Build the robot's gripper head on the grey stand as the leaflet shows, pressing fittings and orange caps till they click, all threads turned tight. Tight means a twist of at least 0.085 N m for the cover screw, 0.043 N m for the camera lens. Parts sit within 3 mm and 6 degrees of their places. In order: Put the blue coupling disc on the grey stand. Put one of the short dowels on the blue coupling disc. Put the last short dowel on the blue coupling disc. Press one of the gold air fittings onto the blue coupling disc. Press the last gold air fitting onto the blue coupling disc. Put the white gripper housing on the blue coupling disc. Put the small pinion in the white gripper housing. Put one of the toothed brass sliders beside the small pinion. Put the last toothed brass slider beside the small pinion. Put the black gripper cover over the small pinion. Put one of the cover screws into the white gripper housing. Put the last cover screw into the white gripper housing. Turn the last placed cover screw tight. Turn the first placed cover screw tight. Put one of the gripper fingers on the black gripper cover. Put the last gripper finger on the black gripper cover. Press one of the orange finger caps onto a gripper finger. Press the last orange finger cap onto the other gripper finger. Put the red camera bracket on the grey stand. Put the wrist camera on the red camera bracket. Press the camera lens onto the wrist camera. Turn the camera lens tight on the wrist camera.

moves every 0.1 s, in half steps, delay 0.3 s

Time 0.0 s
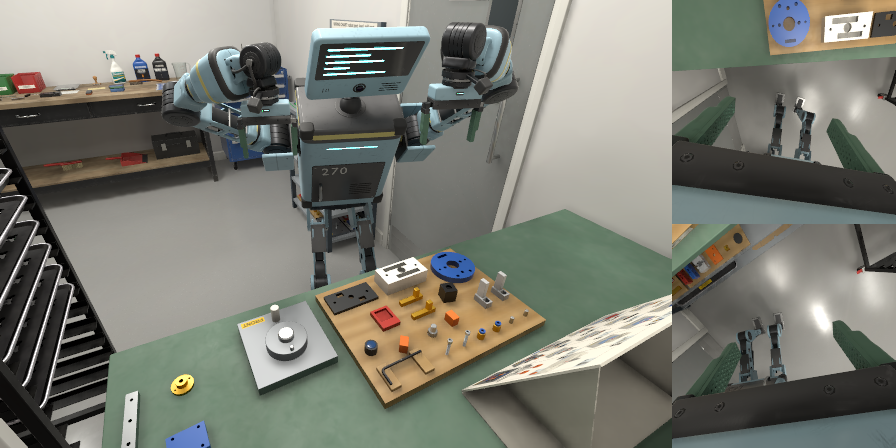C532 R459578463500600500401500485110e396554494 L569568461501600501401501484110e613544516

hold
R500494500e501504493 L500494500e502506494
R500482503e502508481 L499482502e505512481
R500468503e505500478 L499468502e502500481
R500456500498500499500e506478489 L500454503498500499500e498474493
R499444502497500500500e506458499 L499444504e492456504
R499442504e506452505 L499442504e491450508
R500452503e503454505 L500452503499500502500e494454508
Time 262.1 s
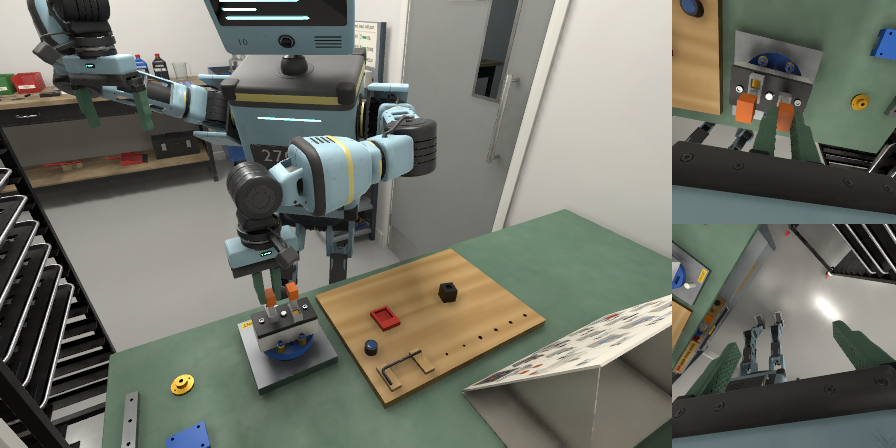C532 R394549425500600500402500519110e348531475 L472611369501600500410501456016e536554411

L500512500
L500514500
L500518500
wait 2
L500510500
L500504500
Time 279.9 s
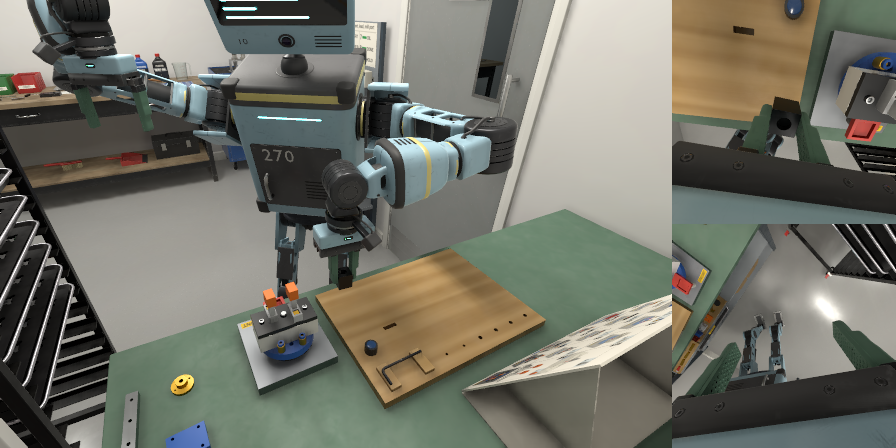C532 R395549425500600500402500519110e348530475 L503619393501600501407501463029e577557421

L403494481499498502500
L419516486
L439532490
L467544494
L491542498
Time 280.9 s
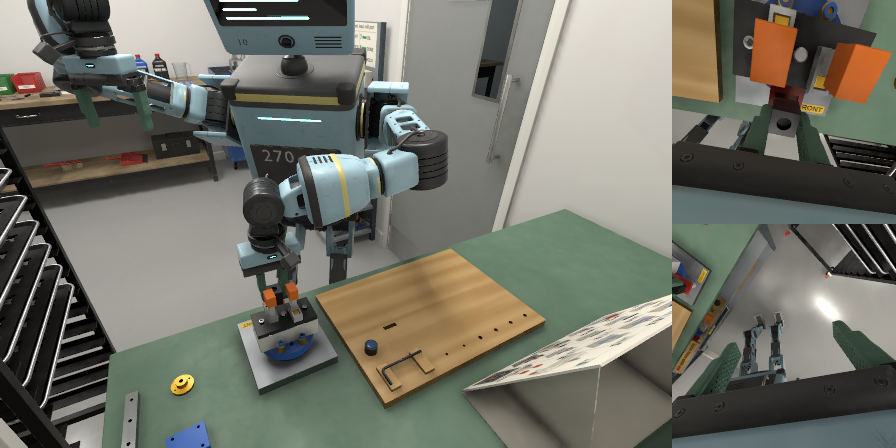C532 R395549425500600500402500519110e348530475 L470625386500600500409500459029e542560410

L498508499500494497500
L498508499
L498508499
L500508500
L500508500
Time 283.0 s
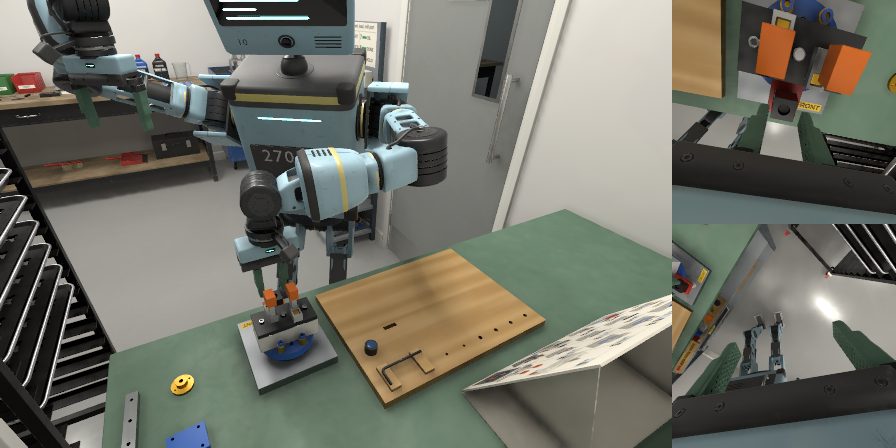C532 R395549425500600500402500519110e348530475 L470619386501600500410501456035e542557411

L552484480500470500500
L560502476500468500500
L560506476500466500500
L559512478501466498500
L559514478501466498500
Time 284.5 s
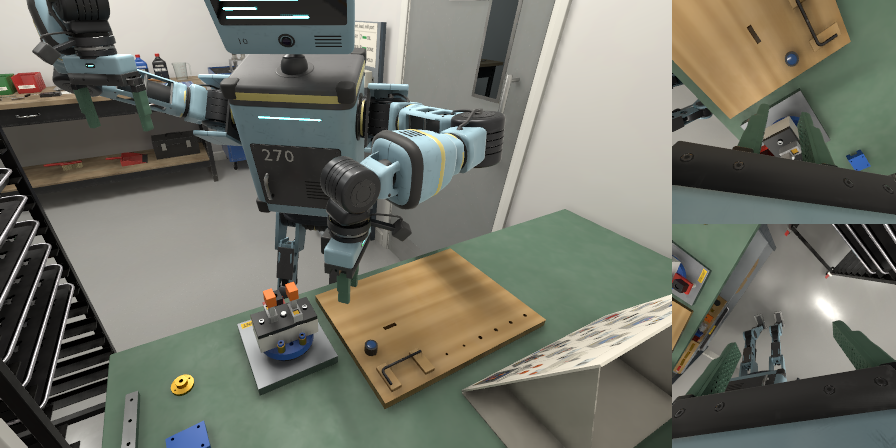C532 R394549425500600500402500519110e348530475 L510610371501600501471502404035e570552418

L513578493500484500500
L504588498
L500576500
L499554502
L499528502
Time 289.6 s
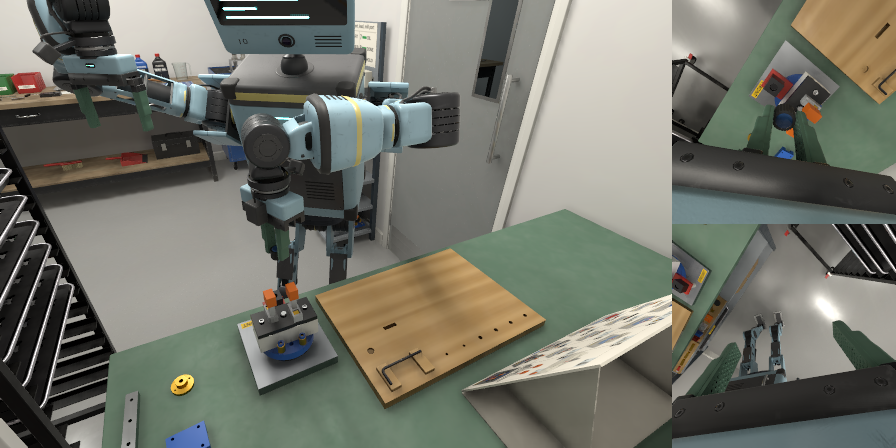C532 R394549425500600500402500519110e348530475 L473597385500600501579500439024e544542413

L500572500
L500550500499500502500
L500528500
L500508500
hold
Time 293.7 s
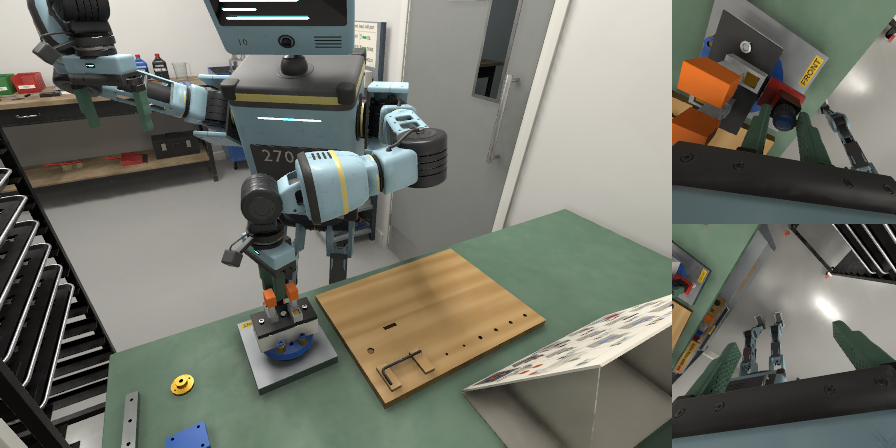C532 R394549425500600500402500519110e348530475 L470623386502600500424501565031e542559410

L501500498500390500500
L500500500500390500500e497490500
L500500500500390500500
L500500500499392502500
L500502500500390500500
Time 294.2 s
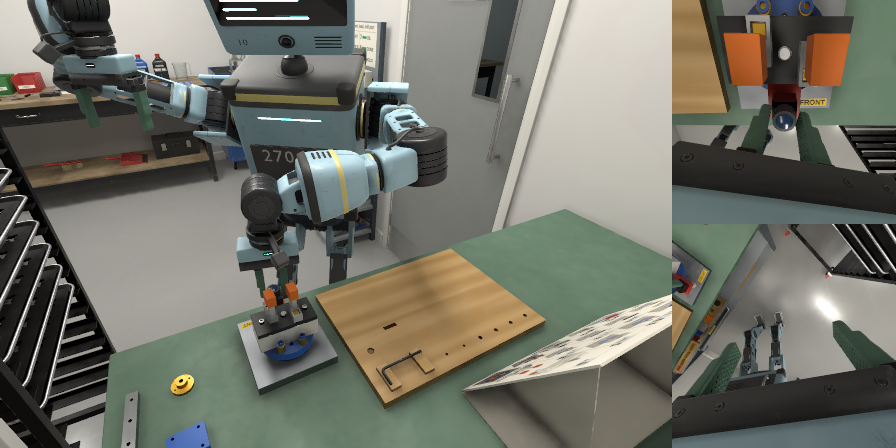C532 R395549425500600500402500519110e348530475 L470623386502600500406501467031e542559410

L500500500500390500500
L500500500499390502500e499490502
L500500500499390502500
L500500500500390500500
L500502500500390500500
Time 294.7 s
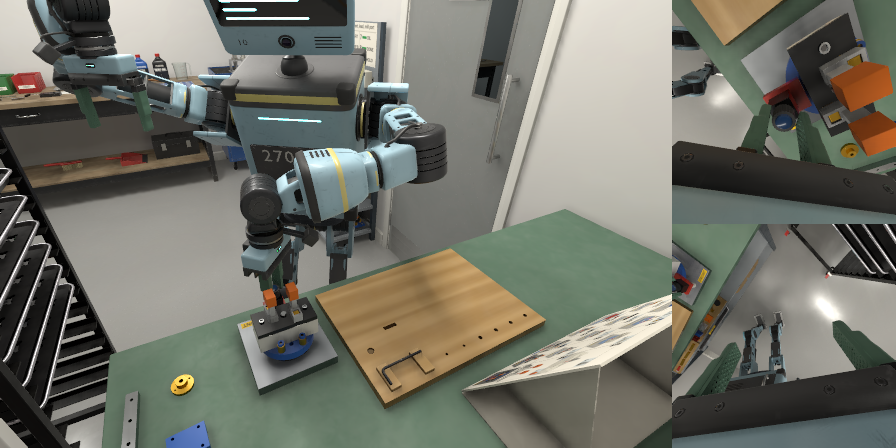C532 R395549425500600500402500519110e348530475 L470623386502600500481500402031e541557410

L500500500499390502500
L500498500499390502500e499488502
L500500500500390500500
L499500502500390500500
L500502500500390500500
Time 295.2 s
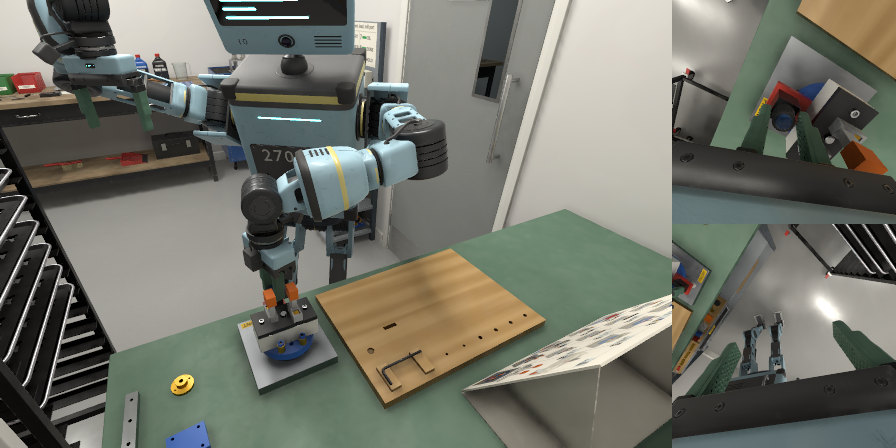C532 R394549425500600500402500519110e348530475 L470623386501600499575499434031e541555411

L500498500499390502500e497488500
L500500500499400502500
L500500500500438500500
L500500500500478500500
L500500500500496500500
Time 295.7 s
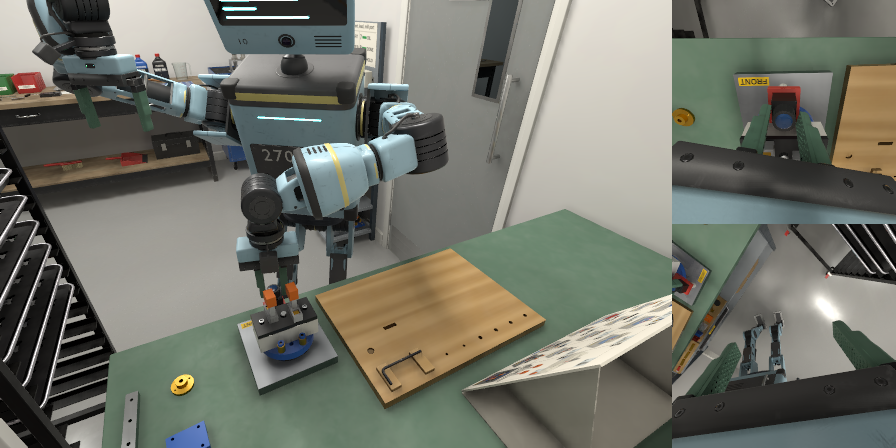C532 R394549425500600500402500519110e348530475 L470623386501600499595499531031e540553411

L500500500500500500491
hold
hold
hold
hold
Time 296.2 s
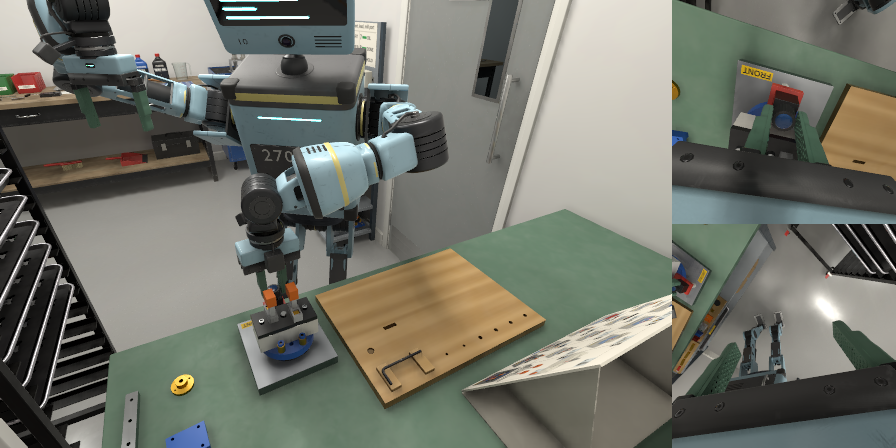C532 R395549425500600500402500519110e348530475 L470623386501600499588499548025e540552411

L500500500500500500497
L500500500500500500497
L500500500500500500497
L500500500500500500497
L500500500500508500497
L500500500500546500497
L500500500501588498500
L500500500501606498500
L500500500500608500500
L500500500502610501500e503502500
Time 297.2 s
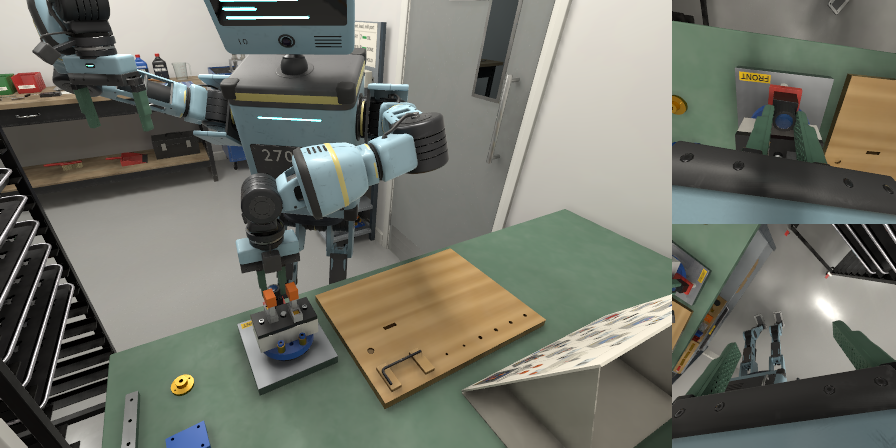C532 R395549425500600500402500519110e348530475 L470623386501600499597499525025e540552411

L500500500501610498500
L499500502500610500500
L499500502500610500500
L502500501500608500500
L502500501501608498500
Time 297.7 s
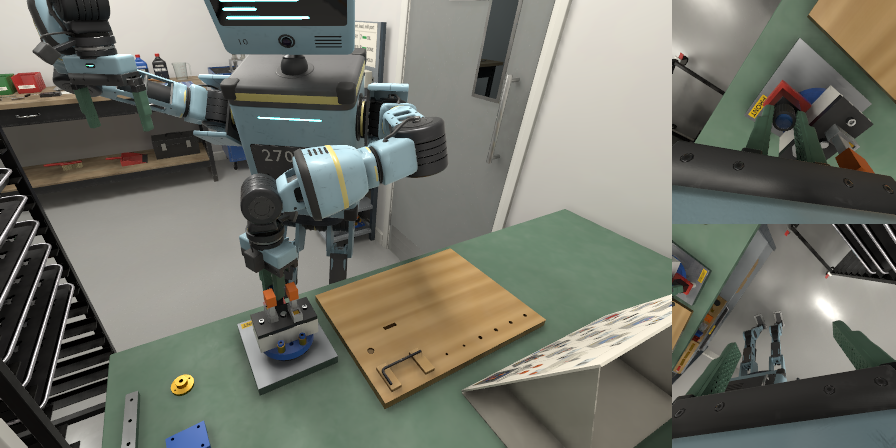C532 R395549425500600500402500519110e348530475 L470623386502600500571499429025e541554411

L500500500501610498500
L500500500500610500500e500502500
L500500500500610500500
L500500500500608500500
L500500500501610498500
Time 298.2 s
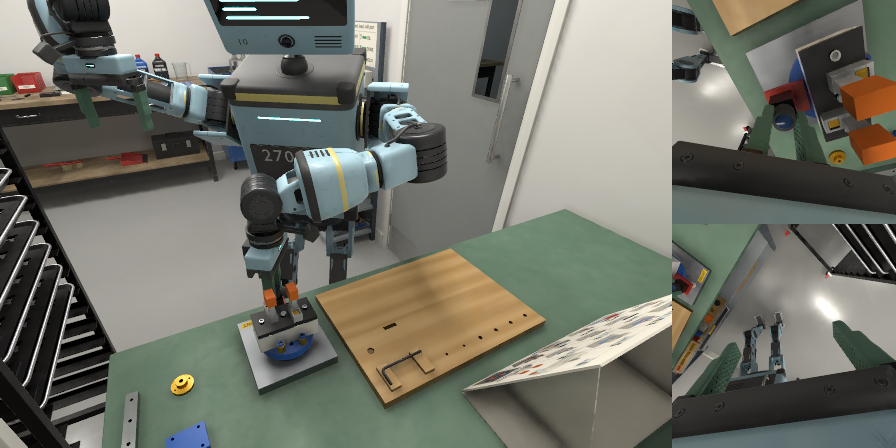C532 R394549425500600500402500519110e348530475 L470623386502600500475500403025e541557411

L500500500501610498500
L500500500500610500500
L500500500500610500500e500500500
L500500500500608500500
L498500499500608500500
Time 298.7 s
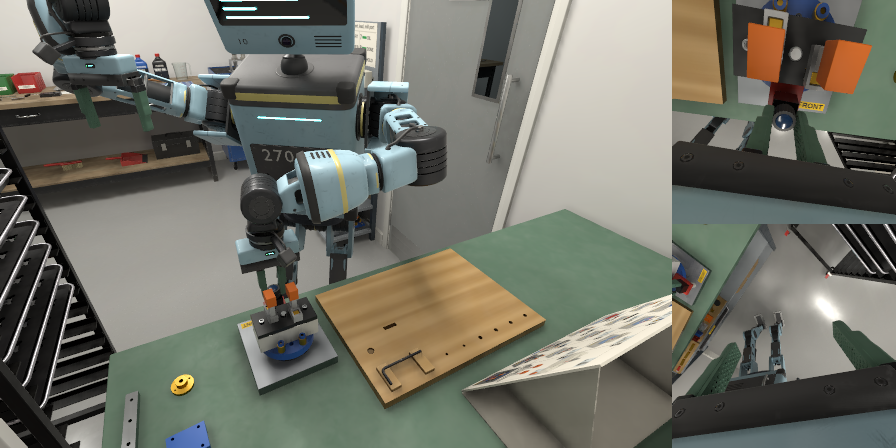C532 R394549425500600500402500519110e348530475 L470623386502600500404501473025e541558411

L500500500501610498500
L500500500501604498506
L500500500500564500500
L501500498500514500500
L501500498500456500500
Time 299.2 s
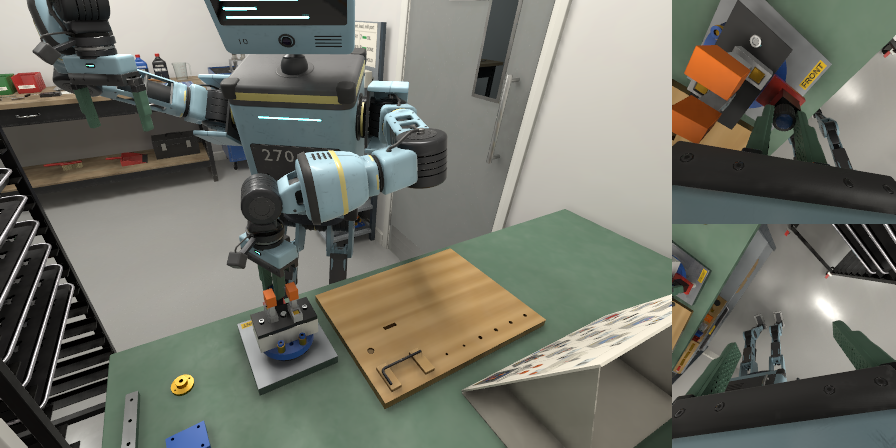C532 R395549425500600500402500519110e348530475 L470623386502600500428501569027e542559411

L500500500499412502500e500490500
L500500500499394502500
L500500500500390500500
L500502500500388500500
L500500500500390500500
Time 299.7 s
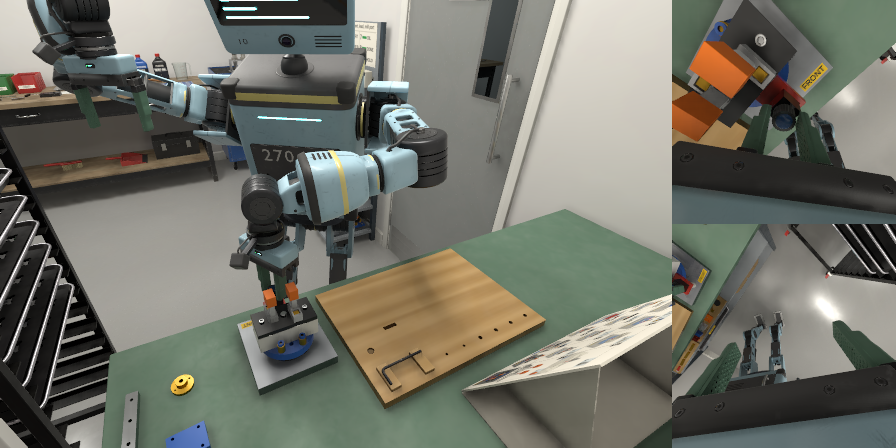C532 R394549425500600500402500519110e348530475 L470623386501600499413501549031e542559411

L500500500500392500500
L500500500500390500500e497490500
L500500500499390502500
L500498500499390502500
L500500500500392500500
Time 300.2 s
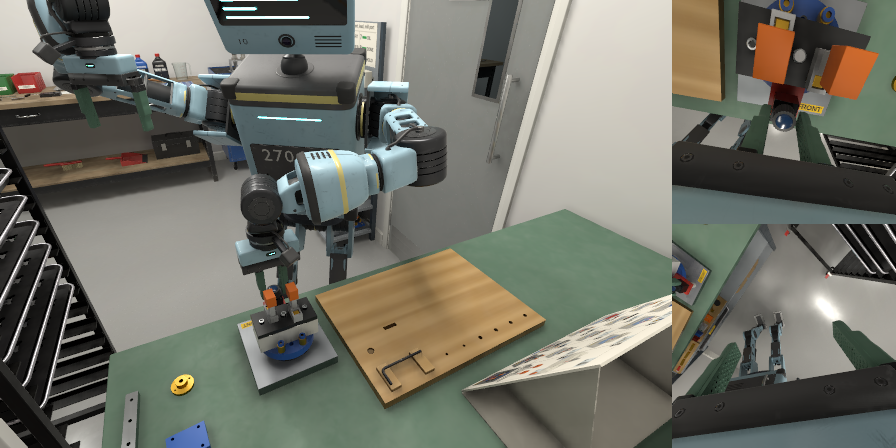C532 R395549425500600500402500519110e348530475 L470624386502600500414502449031e542559411

L500500500500390500500
L500500500500390500500e499490502
L500500500499392502500
L500500500499390502500
L500502500500390500500
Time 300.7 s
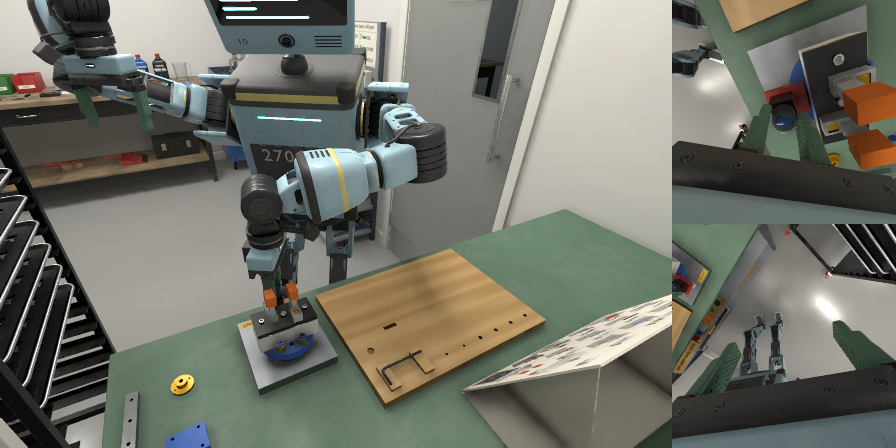C532 R394549425500600500402500519110e348530475 L470624386502600500501500400031e541557411

L500500500500390500500
L500498500500390500500e497488500
L500498500500392500500
L500500500500392500500
L500500500499390502500
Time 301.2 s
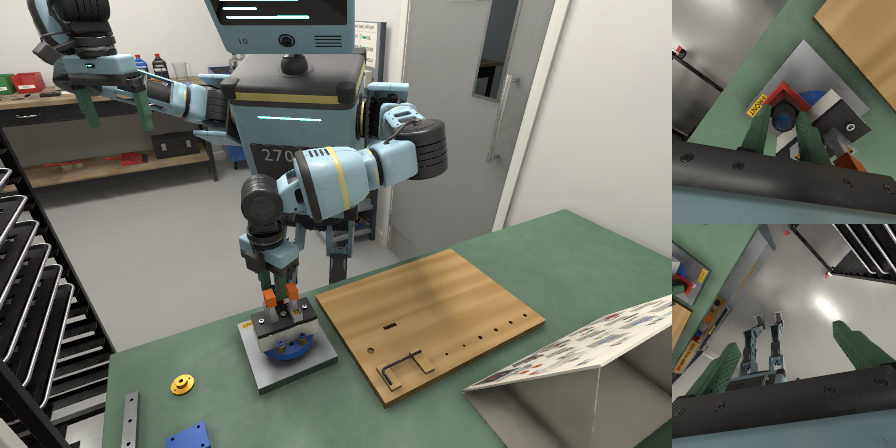C532 R394549425500600500402500519110e348530475 L470624386501600500587499451031e541555411

L500500500499398502500
L500500500500436500500
hold
hold
L500500500500500500492
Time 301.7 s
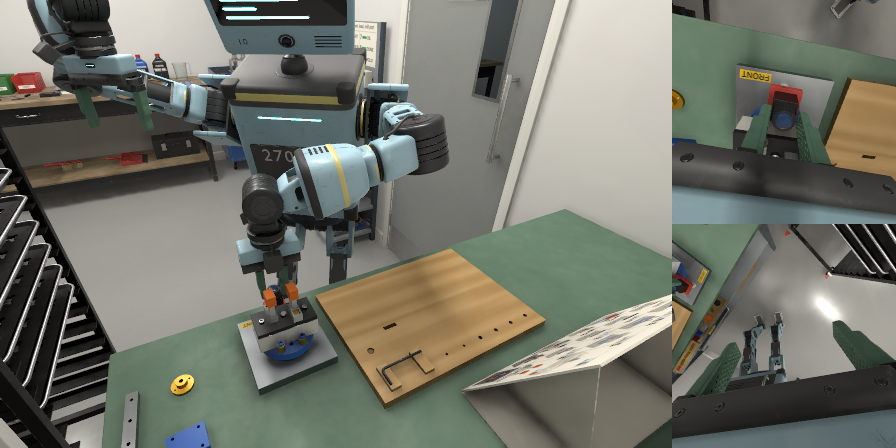C532 R395549425500600500402500519110e348530475 L471623386501600499590500544031e541553411

hold
hold
L500500500500500500496
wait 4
L500500500500546500500e497496500
L500500500501594498500
L500500500501608498500
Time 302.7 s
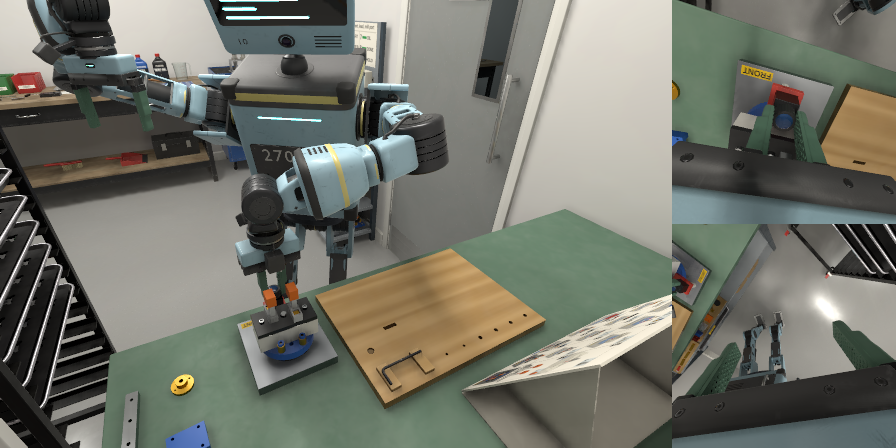C532 R395549425500600500402500519110e348530475 L470623386501600500588499548025e541553411

L500500500500608500500
L500500500500610500500
L500500500500610500500
L500500500500610500500
L500500500500610500500e501502498
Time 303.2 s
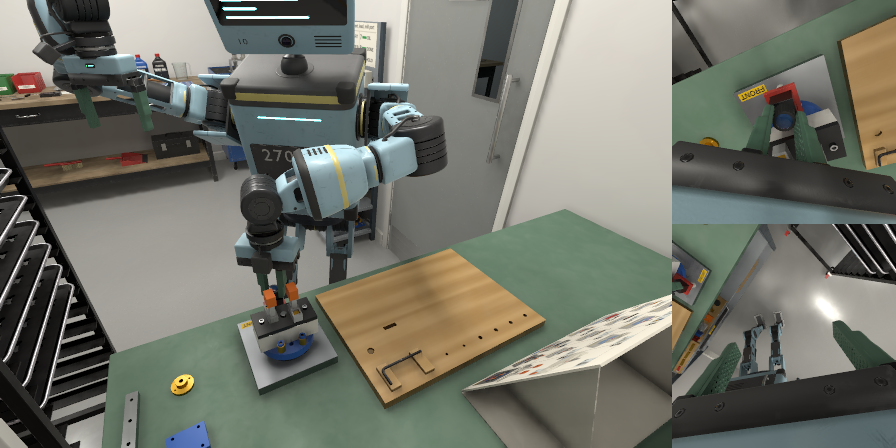C532 R394549425500600500402500519110e348530475 L470623386502600500597498474025e541554411

L500500500500608500500
L500500500500608500500
L500500500500610500500
L500500500500610500500
L500500500500610500500
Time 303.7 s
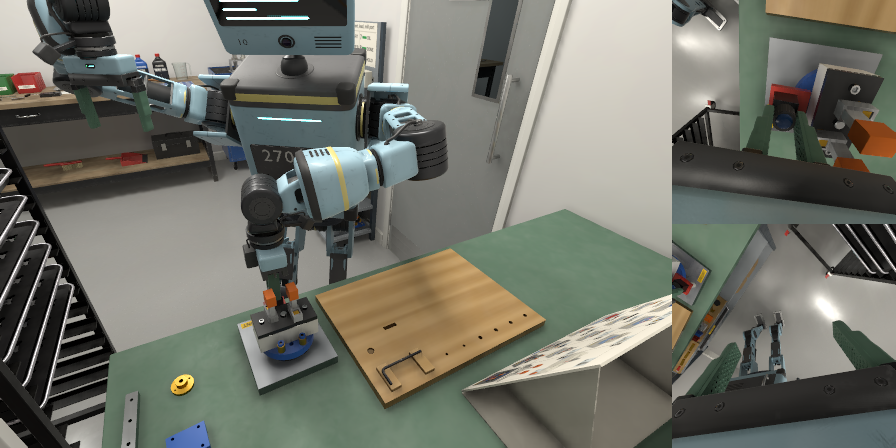C532 R394549425500600500402500519110e348530475 L470623386501600500527499404025e541556411

L500500500501610498500e497500500
L500500500501610498500
L500500500500610500500
L500500500500610500500
L500500500500610500500
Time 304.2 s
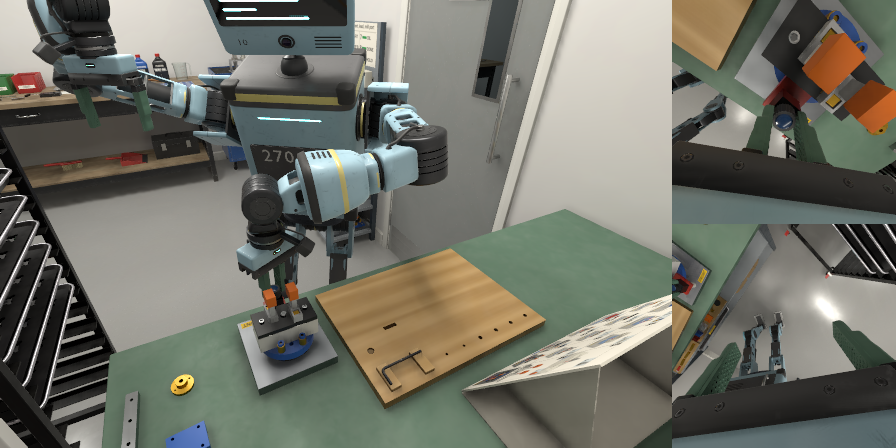C532 R395549425500600500402500519110e348530475 L470623386501600500430501428025e542558410

L500500500500610500500
L500500500500610500500e497498500
L500500500500610500500
L500500500500602500510
L500502500500564500506
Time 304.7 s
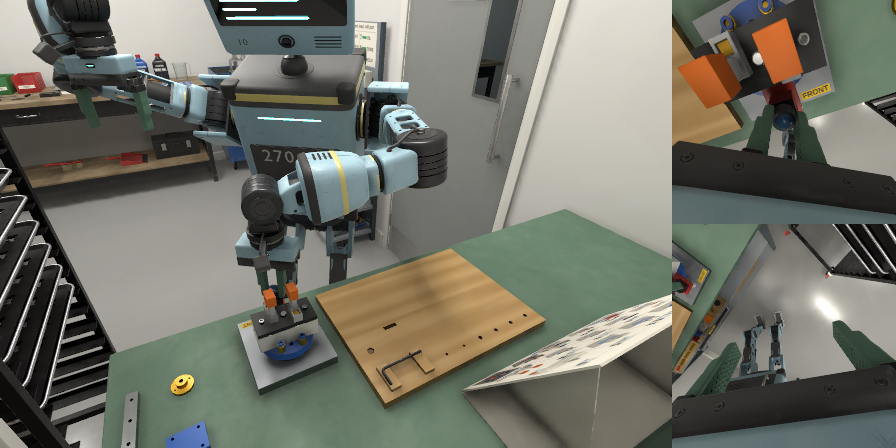C532 R395549425500600500402500519110e348530475 L470624386501600500401501514025e542560410

L500500500498522499500
L500500500
L500500500500492500500
L501500498500454500500
L501500498500412500500
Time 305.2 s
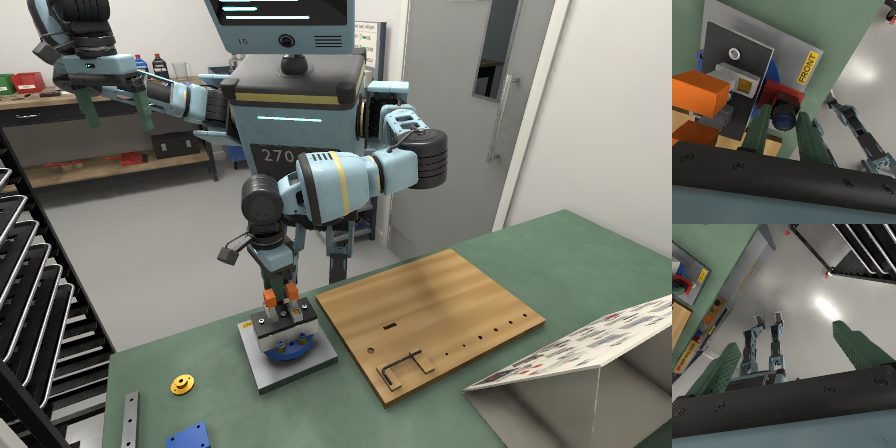C532 R395549425500600500402500519110e348530475 L470624386501600500442501581031e542560411

L500500500500394500500
L499500502499390502500e500490500
L500500500499390502500
L500500500500390500500
L500500500502390501500
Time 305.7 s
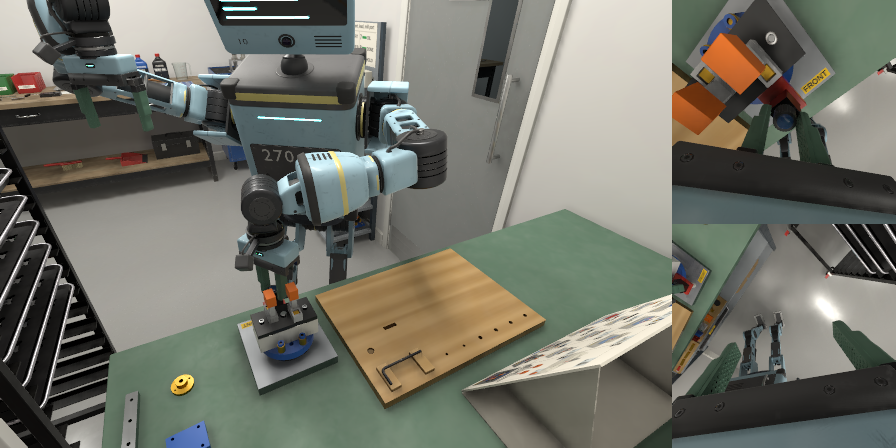C532 R395549425500600500402500519110e348530475 L471624386502600500408502539031e542560411

L498500499499390502500
L500500500499390502500
L500498500500390500500e499490502
L500500500500390500500
L500500500500392500500
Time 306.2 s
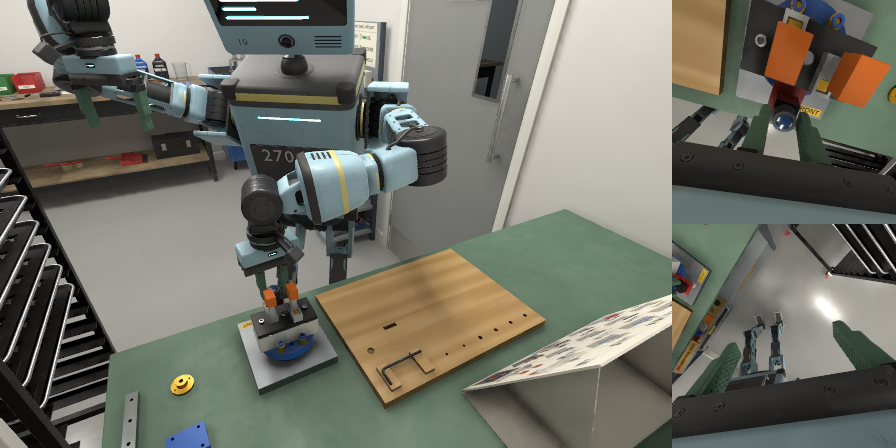C532 R394549425500600500402500519110e348530475 L470624386501600500420501440031e542558411

L500502500500390500500
L500500500499390502500e500490500
L500500500499390502500
L500500500500392500500
L500498500500390500500
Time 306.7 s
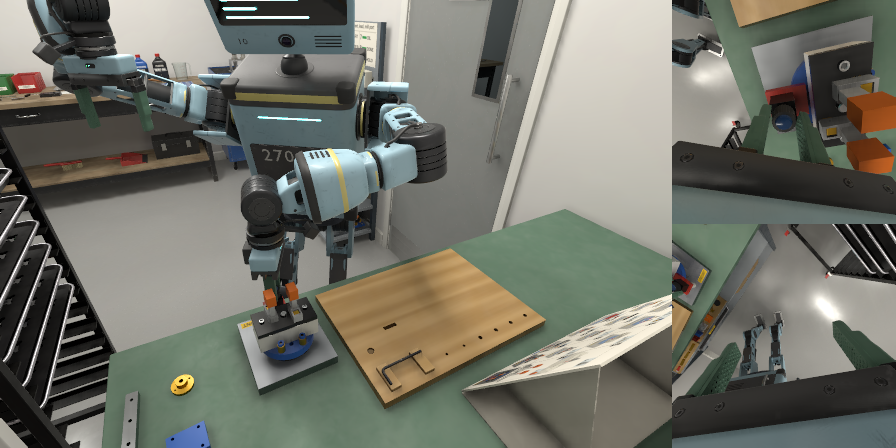C532 R394549425500600500402500519110e348530475 L470624386502600500512500401031e541557411

L500498500500390500500
L500500500500390500500e499490502
L500500500500390500500
L500500500499390502500
L500500500499398502500
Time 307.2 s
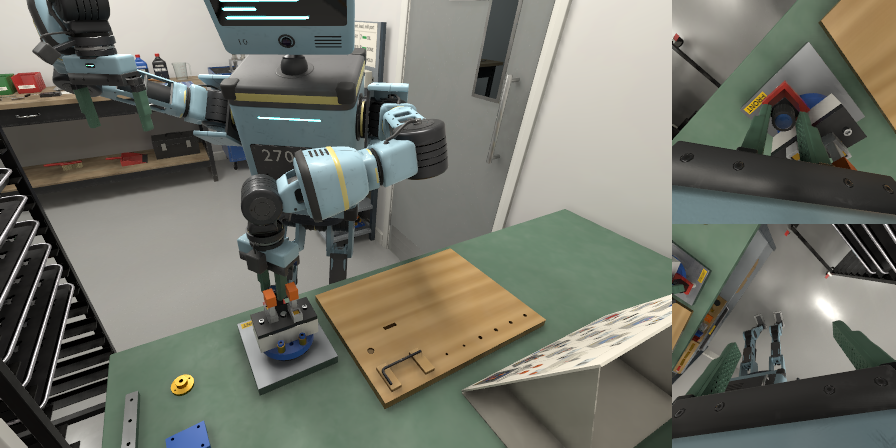C532 R394549425500600500402500519110e348530475 L470624386501600500592499460031e541555411

L500500500500438500500
L500500500501478498500
hold
L500500500500500500492
hold
